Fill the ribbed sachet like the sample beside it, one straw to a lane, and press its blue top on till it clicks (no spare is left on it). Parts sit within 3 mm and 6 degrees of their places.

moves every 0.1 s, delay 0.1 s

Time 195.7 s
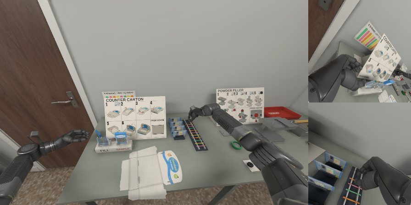C533 R568639397479598503499497600001t515535625i516559626m507544574r490540566l479539559e599593295 L394630350598518510513486402030t515476625i521431626m504431625r488430622l473428609e383609252

R510519503
R505512501
R501506500
hold
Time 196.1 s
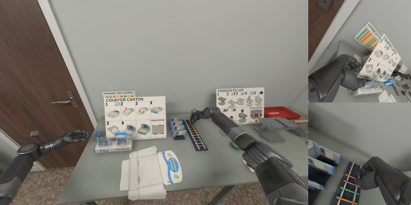C533 R573647399480598502500498600001t515535625i516559626m507544574r490540566l479539559e596595296 L394630350598518510513486402030t515476625i521431626m504431625r488430622l473428609e383609252

R500500499
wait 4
R499499499
hold
hold
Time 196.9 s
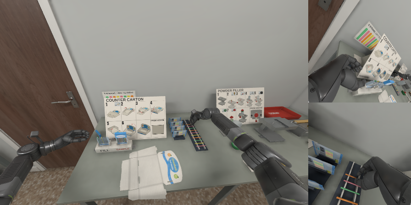C533 R573648399480598502500498600001t515535625i516559626m507544574r490540566l479539559e596596296 L394630350598518510513486402030t515476625i521431626m504431625r488430622l473428609e383609252

hold
R500503498499500500500
R500507498
R500509498
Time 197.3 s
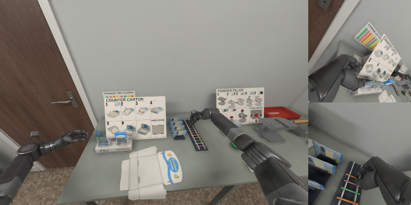C533 R573649399480598502500498600001t515535625i516559626m507544574r490540566l479539559e595596296 L394630350598518510513486402030t515476625i521431626m504431625r488430622l473428609e383609252

R500506499
R500503499
hold
Rt500499500
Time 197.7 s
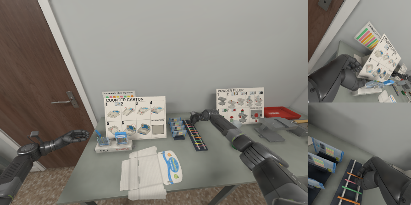C533 R573652399480598502500499600001t515535625i516559626m507544574r490540566l479539559e594597297 L394630350598518510513486402030t515476625i521431626m504431625r488430622l473428609e383609252

Rt500503500i501496500
Rt500505500i501494500
Rt500505500i501493500
Rt500505500
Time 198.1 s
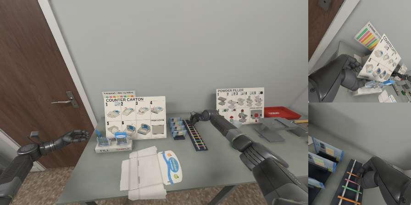C533 R573652398480598501500499600000t515539625i516555626m507544574r490540566l479539559e594597296 L394630350598518510513486402030t515476625i521431626m504431625r488430622l473428609e383609252

Rt500503499i501494498
Rt501504498m500500497r500501498l500500498
R500497499r500500497
R500491499i500498499m500500497r500500497l500500497
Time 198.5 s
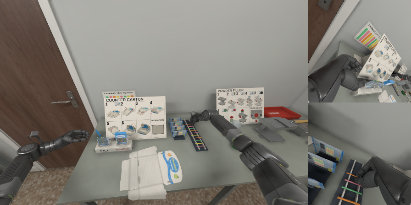C533 R573652398480598501500499600000t515538625i517551625m507544572r490541564l479539558e594597296 L394630350598518510513486402030t515476625i521431626m504431625r488430622l473428609e383609252

R500484499m500500497r500500497
R498474498503498500500e512490497
R496466496506496500500r500501499l500501499
R490457492510492499500
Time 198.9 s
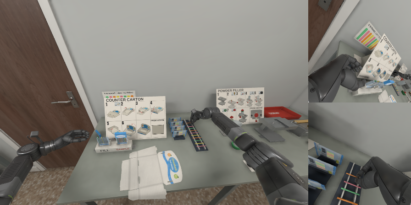C533 R572645398480598503499496600000t515537625i517550625m507544569r490540561l479539556e596595296 L394630350598518510513486402030t515476625i521431626m504431625r488430622l473428609e383609252

R483452489513490498500
R475451485516488496500
R469453483516488495500
R461456481517488494500
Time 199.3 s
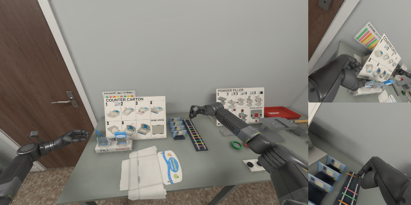C533 R565628395482597518486479597000t515537625i517550625m507544569r490541561l478540555e605592291 L393629350598518510513486402030t515476625i521431626m504431625r488430622l473428609e383609252

R456462479516488493500
R452468477516488493500
R449471477515489492500
R447475477514490492500
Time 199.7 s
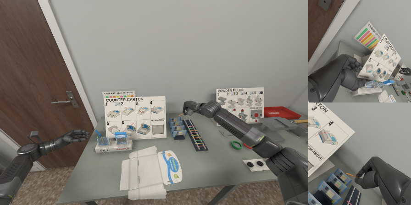C533 R549614388487592536468462587000t515537625i517550625m507544569r490541561l478540555e608591287 L394629350598518510513486402030t515476625i521431626m504431625r488430622l473428609e383609252

R445478477514490491500
R445482476513490491500
R444485476513490490500
R444487476512490490500e476510516
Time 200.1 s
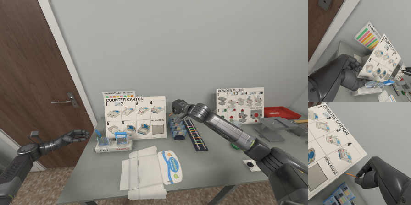C533 R530607381492587549454453576000t515537625i517550625m507544569r490541561l478540555e604595290 L394629350598518510513486402030t515476625i521431626m504431625r488430622l473428609e383609252

R443489477512490491500e473510517
R443491477512490491500e469511517
R443493477512491491500e465512517
R443495477512491490500
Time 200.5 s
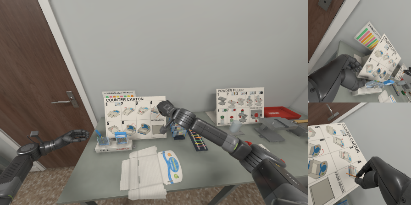C533 R506602373496577563437449559000t515537625i517550625m507544569r490541561l478540555e594599296 L394629350598518510513486402030t515476625i521431626m504431625r488430622l473428609e383609252

R442497477512491490500
R443498478512491490500
R443501478512490490500
R443502478512490490500e458505511
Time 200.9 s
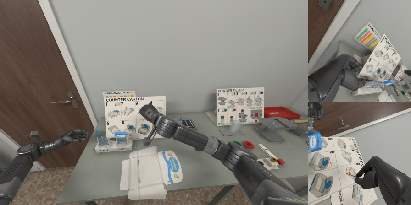C533 R484600365498567574425450543000t515537625i517550625m507544569r490541561l478540555e579603302 L394629350598518510513486402030t515476625i521431626m504431625r488430622l473428609e383609252

R444503478512491490500e458503510
R444505478512491490500e456502508
R444508478513491489500e455502505
R445509479513491489500e455501503
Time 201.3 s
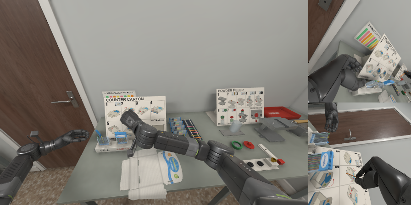C533 R462602357497555584414456525000t515537625i517550625m507544569r490541561l478540555e563605306 L394629350598518510513486402030t515476625i521431626m504431625r488430622l473428609e384609252

R445511479514492488500e455500501
R446513480514492487500e454498499
R448514481515493487500e455496497
R453515484515494486500
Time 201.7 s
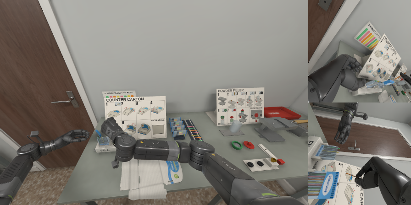C533 R440606350496539592405469509000t515537625i517550625m507544569r490541561l478540555e545605307 L394630350598518510513486402030t515476625i521431626m504431625r488430622l473428609e384609252

R457516486515494486500e460489498
R464515489513496487500e464484500
R470514493510498490500e468486498
R480512497505499494500
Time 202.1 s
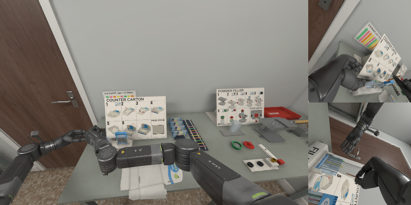C533 R424612346495522597401486499000t515537625i517550625m507544569r490541561l478540555e530601306 L394630350598518510513486402030t515476625i521431626m504431625r488430622l473428609e384609252

R488509501
R495505502
R498502501
R500500499
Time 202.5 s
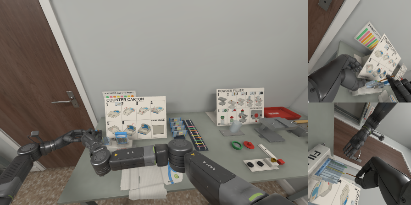C533 R419616347496520598401490498000t515537625i517550625m507544569r490541561l478540555e524600304 L394630350598518510513486402030t515476625i521431626m504431625r488430622l473428609e384609252

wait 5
R502498500
hold
hold
R502499499
hold
hold
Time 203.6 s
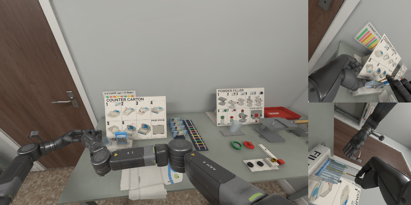C533 R419616347495520598401489498000t515537625i517550625m507544569r490541561l478540555e524600304 L394630350598518510513486402030t515476625i521431626m504431625r488430622l473428609e384609252

R500499499
R498501499
R498503499
R500505499
R501506499
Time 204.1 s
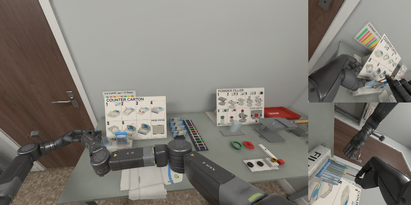C533 R418617347496520598401489498000t515537625i517550625m507544569r490541561l478540555e523601304 L394630350598518510513486402030t515476625i521431626m504431625r488430622l473428609e384609252

R501506499
R501508500
R501509500
R502512499
